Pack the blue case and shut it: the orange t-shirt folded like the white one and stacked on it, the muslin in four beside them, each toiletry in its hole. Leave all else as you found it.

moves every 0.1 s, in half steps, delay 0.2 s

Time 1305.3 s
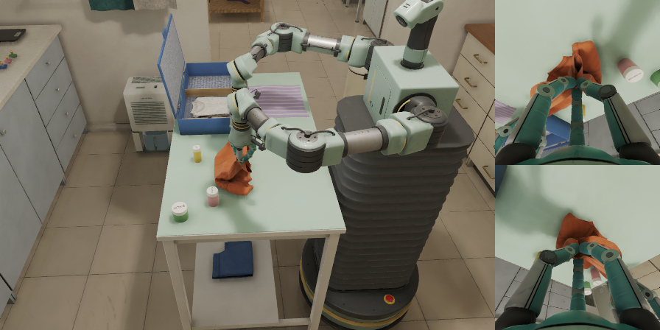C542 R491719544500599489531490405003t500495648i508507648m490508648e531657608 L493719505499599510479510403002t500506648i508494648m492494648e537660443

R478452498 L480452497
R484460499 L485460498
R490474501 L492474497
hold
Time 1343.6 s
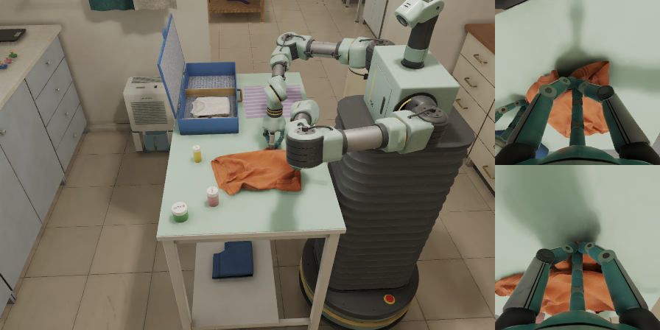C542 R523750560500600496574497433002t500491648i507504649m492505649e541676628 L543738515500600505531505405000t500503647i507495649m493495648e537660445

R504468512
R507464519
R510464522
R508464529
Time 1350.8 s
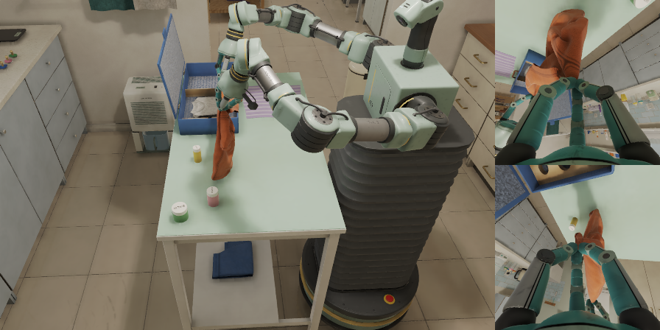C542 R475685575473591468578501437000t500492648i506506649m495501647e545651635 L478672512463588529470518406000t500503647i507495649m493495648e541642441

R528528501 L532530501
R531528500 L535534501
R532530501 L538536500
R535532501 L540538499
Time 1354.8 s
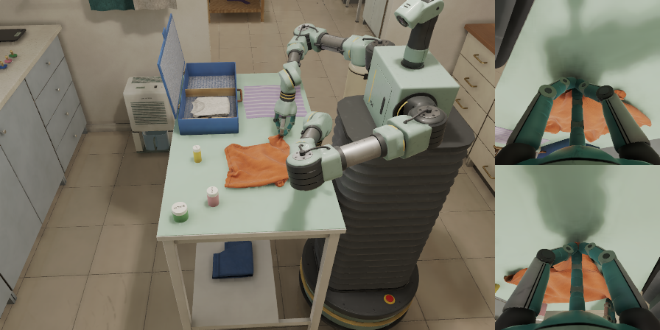C542 R534747578493599489575497434000t500492648i507506649m495501647e560676651 L550747515492599510479508403000t500503647i507495649m493495648e538677442

R503498499
hold
hold
hold
hold
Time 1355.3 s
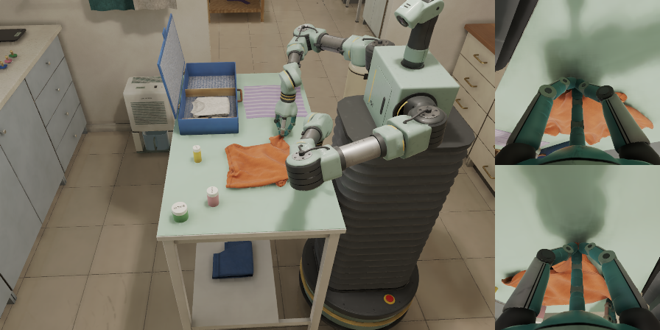C542 R534748578494599489575498434000t500492648i507506649m495501647e559677650 L551748515493599510479508403000t500503647i507495649m493495648e538678443

Lt500494496i489508493m511507493
Lt500508499i502500497m498500497
Lt500525501i516491498m484491498
Lt500524500i521488498m480488499
Lt500520499m482489500
Lm490494500
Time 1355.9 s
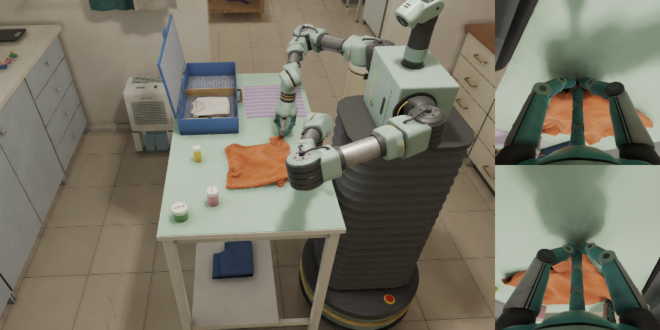C542 R534748578494599489575498434000t500492648i507506649m495501647e559677650 L551748515493599510479508403019t500519648i514492647m485492646e538678443

hold
Lt500502500
hold
hold
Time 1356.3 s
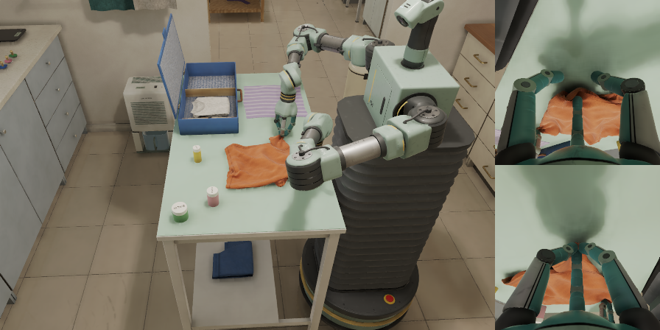C542 R534748578494599489575498434000t500492648i507506649m495501647e559677650 L551748515493599510479508403049t500532646i528484646m472484646e538677443

hold
hold
L504496498
hold
hold
hold
L503498499
hold
L504496500
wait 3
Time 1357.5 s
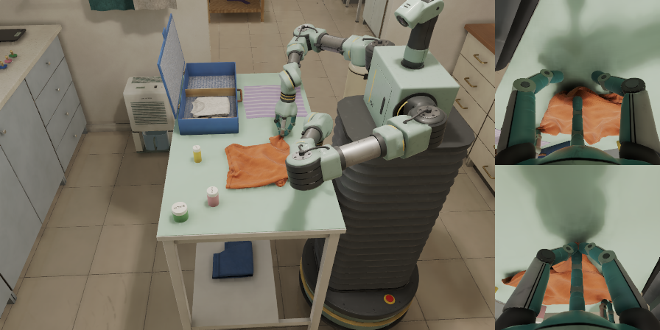C542 R534748578494599489575498434000t500492648i507506649m495501647e559677650 L551748515493599510479508403050t500533646i529483646m471484646e538677443

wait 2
L504490498
L504480498
L504468498
L501462498
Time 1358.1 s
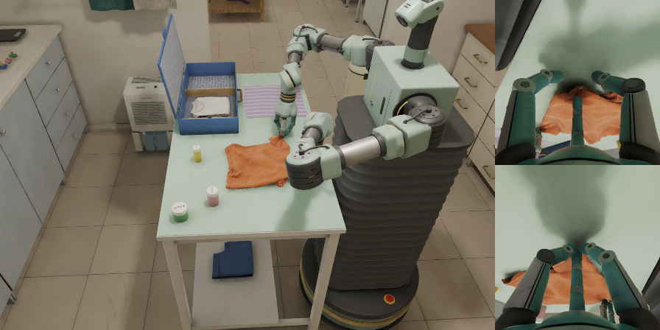C542 R534748578494599489575498434000t500492648i507506649m495501647e559677650 L551747515493599510479508403050t500533646i529483646m471484646e538677443

L501456498
L501452498500502500500
L498446496500514500500
L493446493498526499500e504464486
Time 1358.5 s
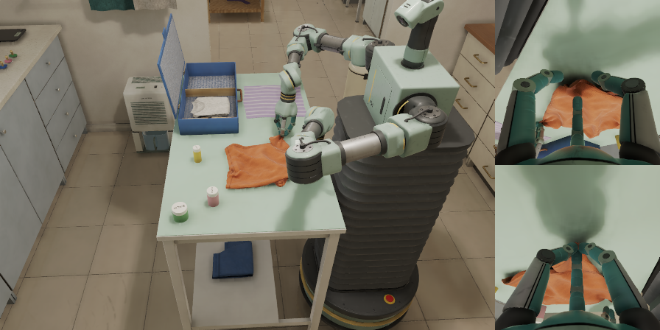C542 R534748578494599489575498434000t500492648i507506649m495501647e559677650 L551741515492599510479508403050t500533646i529483646m471484646e537672443

L482444484497538498500e508470472
L470446476497542498500e515472465
L459448467495544497500e517474461
L453452461495542497500
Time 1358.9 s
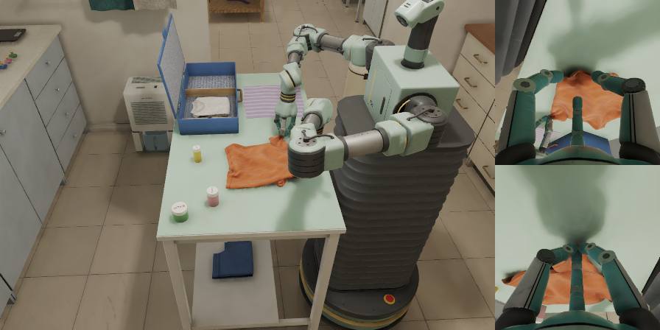C542 R534748578494599489575498434000t500492648i507506649m495501647e559677650 L549733514495599510465507407050t500533646i529483646m471484646e538665441

L449454461497540498500
L451460462497536498500
L456468465498530499500
L462474470497524501500
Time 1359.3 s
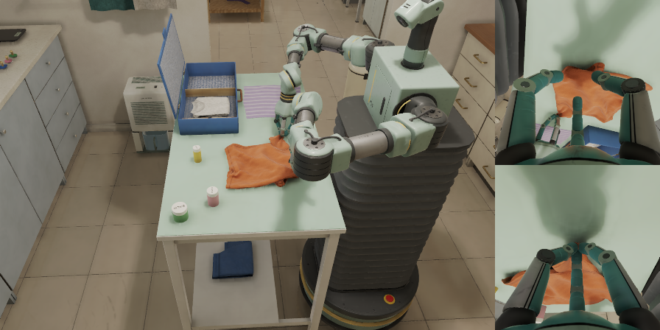C542 R534748578494599489575498434000t500492648i507506649m495501647e559677650 L541725508498600508444506417050t500533646i529483646m471484646e540661435

L476482478497516501500
hold
hold
hold
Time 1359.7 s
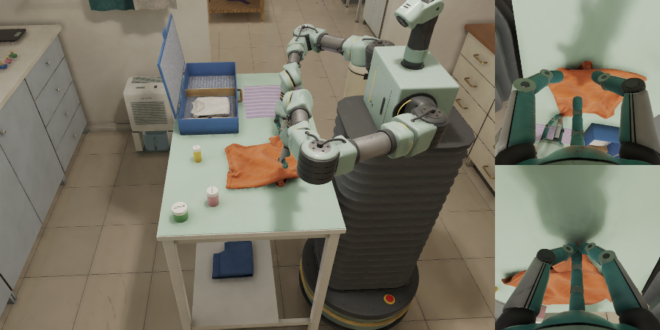C542 R534748578494599489575498434000t500492648i507506649m495501647e559677650 L535721504500600507434505425050t500533646i529483646m471484646e543659430

hold
Ri486490491m511495494
Rt500501497i495495494m502500497
Rt500485499i512505498m487509500
Rt500479499i523511498m476516500
Rt500475500i524513500m476516501
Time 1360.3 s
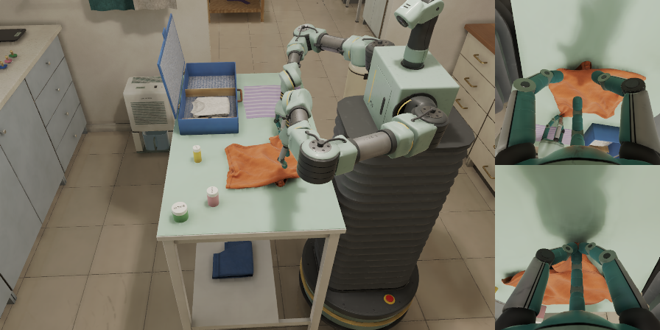C542 R534748578494599489575498434000t500491647i507506648m494501646e559677650 L535721504500600506433504426050t500533646i529483646m471484646e543659430

Rt500485500i516509500m484510501
Rm493504500
hold
hold
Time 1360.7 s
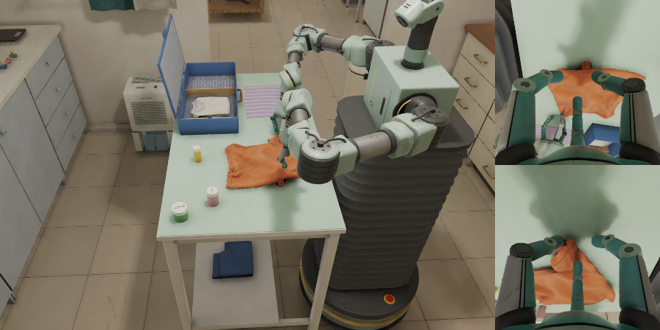C542 R534748578494599489575498434053t500465647i530517647m471517647e559677650 L535721504500600506433504426050t500533646i529483646m471484646e543659430

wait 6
R503496499
hold
hold
R501496498
hold
hold
hold
R503496499
hold
hold
hold
R501490498 L494498499502504501500t500503500i502499500m498499500
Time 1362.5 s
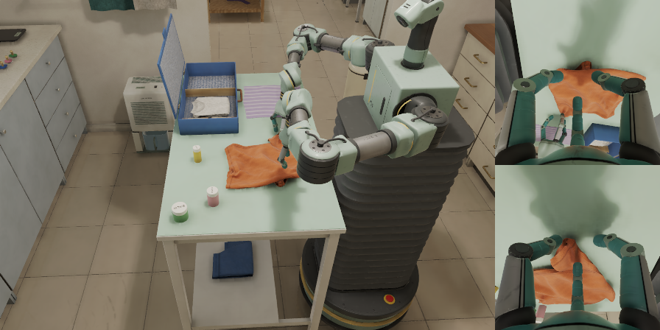C542 R534747578494599489575498434055t500465647i531518647m470518647e559676650 L535721504500600506433504426050t500533646i529483646m471484646e543659430

R501482498 L484496499502506501500
R501474498 L475496499500510500500
R501468498 L469496500500514500500
R499464497 L464496501500516500500
R497460498 L460496501501518503500
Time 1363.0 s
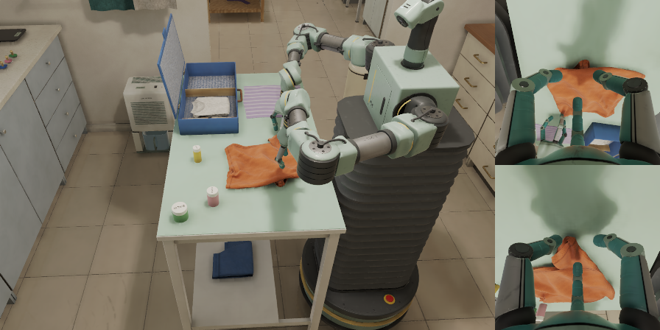C542 R534745578494599489575498434055t500465647i531518647m469518647e559675650 L533721504499600507431505428054t500536646i530483646m470483647e543659430

R495458497500496500500 L453494499501520503500
R492456497500492500500 L449494499501522503500
R485454493503482499500 L445494501501524503500
R474454489503474499500 L443494500499524502500
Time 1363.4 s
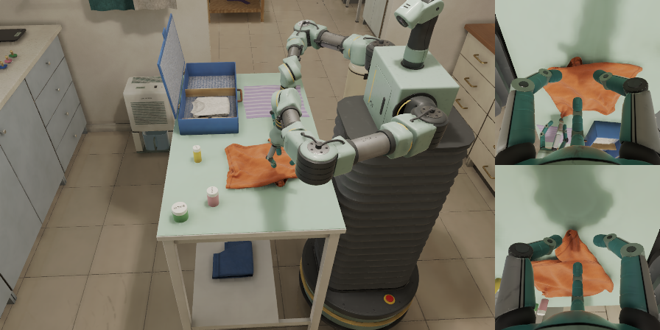C542 R533740578493599489575498434055t500465647i531518647m469518647e559672651 L526721504500600507424504435055t500536646i531482646m470483647e542661431

R459454482503468499500 L441494501499526502500
R447456476503466499500 L439494500501526503500
R433456468503464499500 L441494501501526503500
R424456462504464500500 L442494499501526503500
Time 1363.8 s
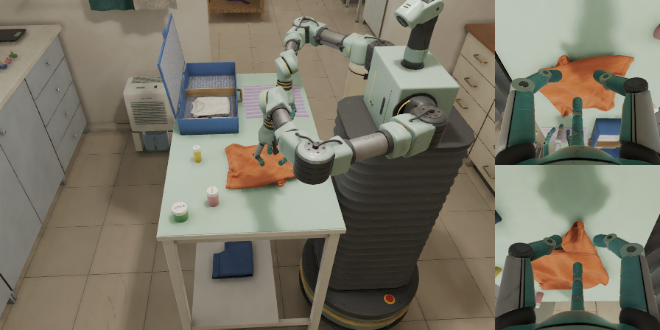C542 R529733577495599489582498443055t500465647i531518647m469518647e556668649 L517720504500600507416504446055t500536646i531482646m470483647e541662434

R414458456504464500500 L443494500501524503500
R408460455504466500500 L443494500500524504500
R406466453503470499500 L448494500500522504500
R406468453502472501500 L452494501500520504500
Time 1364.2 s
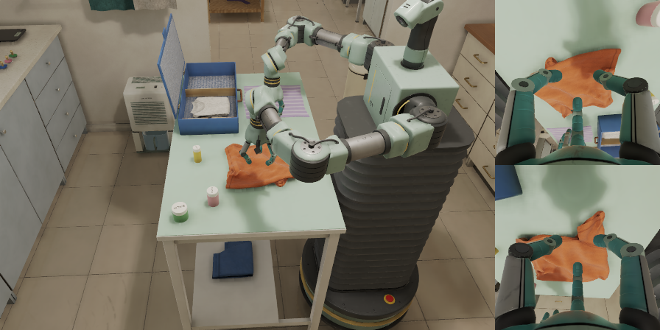C542 R517726572498600491592498461055t500465647i531518647m469518647e549664641 L506719505500600507409503459055t500536646i531482646m470482647e539664438

R412472457502474501500 L458494500501518503500
R417476460502476501500 L462496500499516502500
R428480464502480501500 L467496500499514502500
R439484469502484501500 L474496500499512502500
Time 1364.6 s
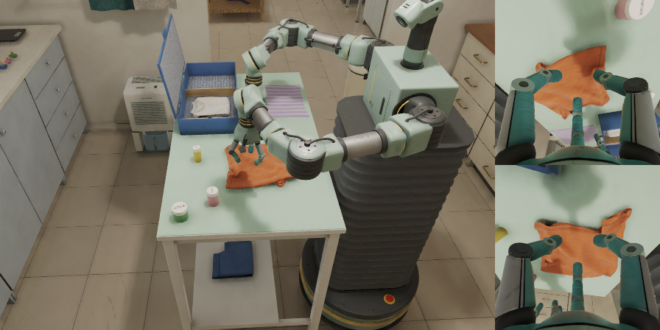C542 R502721565500600492597498477055t500465647i531518647m469518647e540662629 L498719505500600507405502470055t500536646i531482646m470482647e537666442

R462488478 L484496499
R481492488
hold
hold
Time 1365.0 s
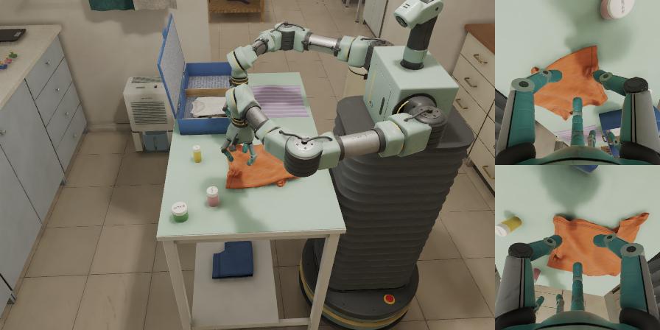C542 R491719560501600493599498487055t500465647i531518647m469518647e535662619 L493719505500600507403501477055t500536646i531482646m470482647e536667446

hold
hold
hold
L510498499500494500500t500496500i497502500m504502500
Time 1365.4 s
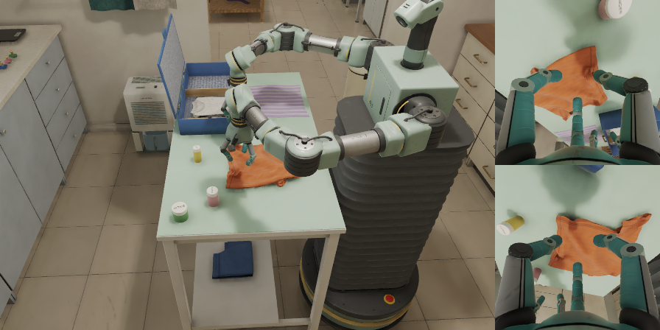C542 R490718559500600493599499488055t500465647i531518647m469518647e534662618 L492719505499600507403501477055t500536646i531482646m470482647e536667446

L519500500501486498500i496502500
L529502499501476498500t500496500
L533504500501470498500i496502499m504502499
L538504500499466497500i499501500m501500500
L540506499499464497500t500497499i496502499m504502499
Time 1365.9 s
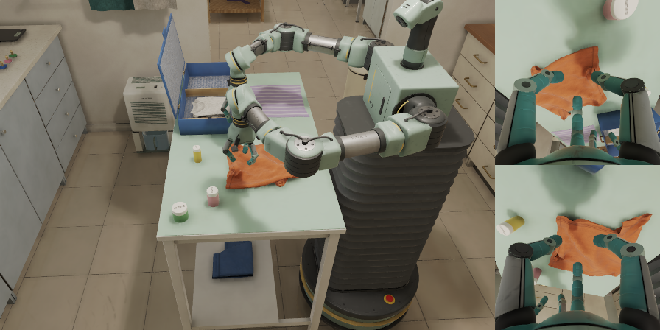C542 R490719559500600493599499488055t500465647i531518647m469518647e534662618 L494719505500600507404502471047t500532646i527484646m473484646e537666445

L543506499499460497500t500501500i501499500m499500500
L546506498499458497500t500500501i501499501
L549506497499454497500m498499501
L550508498499452497500
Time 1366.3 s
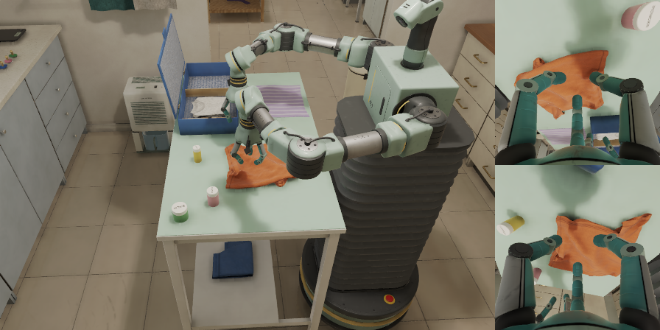C542 R490719559500600493599499488055t500465647i531518647m469518647e534662618 L500720505499600506412503452042t500530646i525486646m476486646e538665441

L553508498499452497500e507498481
L552508500499452497500e507496485
L553508498500450496500
L553510498500450496500
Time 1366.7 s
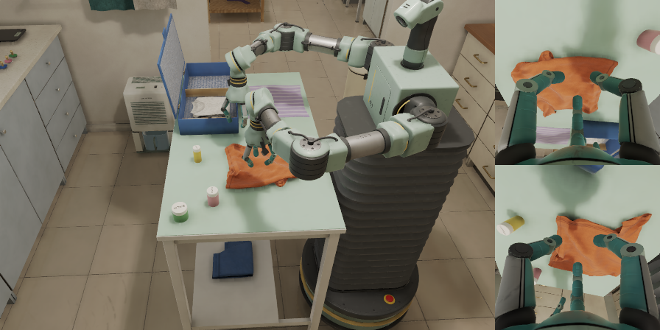C542 R490719559500600493599499488055t500465647i531518647m469518647e534662618 L508722505499600506428503431046t500531647i527484647m473485647e539663438

L552506500500452496500
L550506498499454497500
L548506499499456497500
L545506500499458497500
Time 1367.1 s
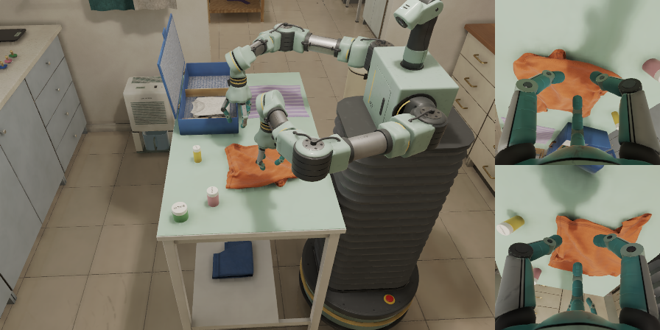C542 R490719559500600493599499488055t500465647i531518647m469518647e534662618 L516724505499600506449505414046t500531647i527484647m473485647e540661435

L540506499499462497500
L536506499499466497500
L533504500499470497500
L529504499501474498500
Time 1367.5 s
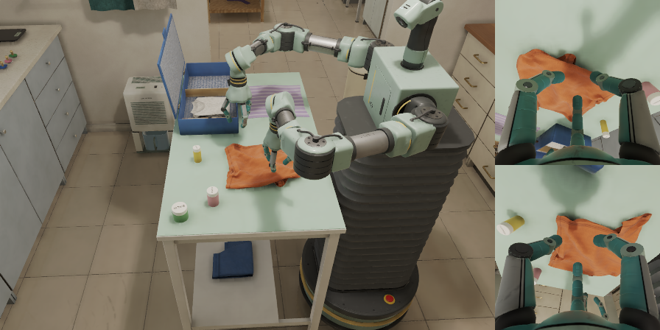C542 R490719559500600493599499488055t500465647i531518647m469518647e534662618 L523725504499600505472505404046t500531647i527484647m473485647e541658434

L522500499
L513500499
hold
L503498499500498500500
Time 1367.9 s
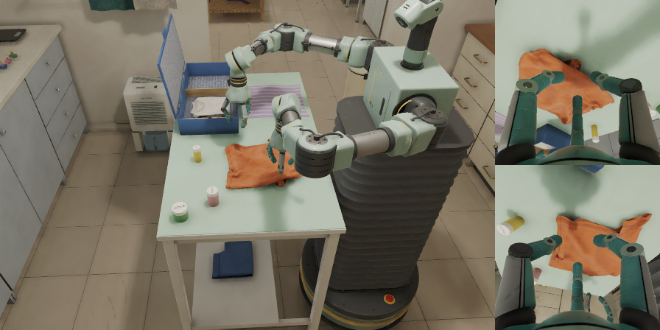C542 R490719559500600493599499488055t500465647i531518647m469518647e534662618 L528726504500600505487505401046t500531647i527484647m473485647e542657433

hold
hold
hold
R499498497500498500500t500499500 L491498499500508500500t500505500i505498500m495497500
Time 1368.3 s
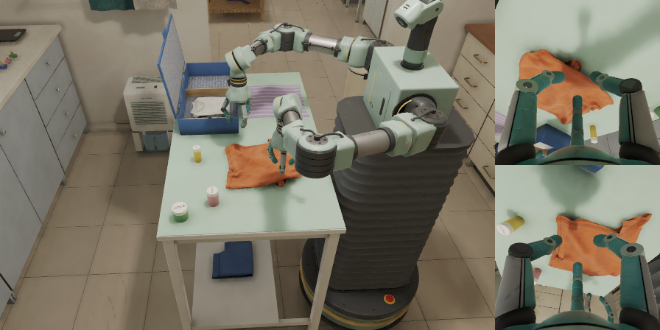C542 R490719559500600493599499488055t500465647i531518647m469518647e534662618 L528726504500600505488505401046t500531647i527484647m473485647e542657433

R498498496500496500500 L478498501500514500500
R493500496500494500500 L468498502500522500500m496498500
R492502495502494501500 L462498500499524502500
R492502495502492501500 L460500501499528502500
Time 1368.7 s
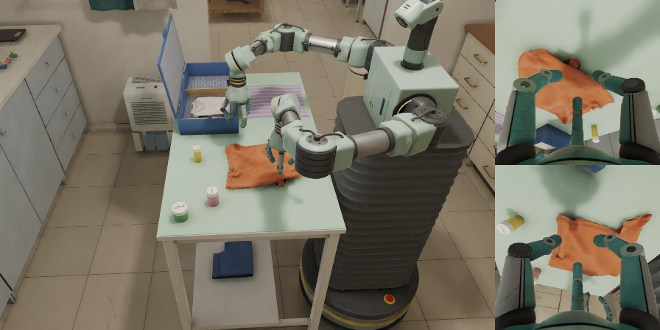C542 R489719559501600493599499489056t500464647i531518647m469518647e534662618 L526726504500600505484505401054t500535647i530483647m470482647e541657433

R493502493501492503500 L457500501501530503500
R493504493499492502500 L452500501501532503500
R492506495499490502500 L451500500501534503500
R490506494500490500500 L450502502501536503500
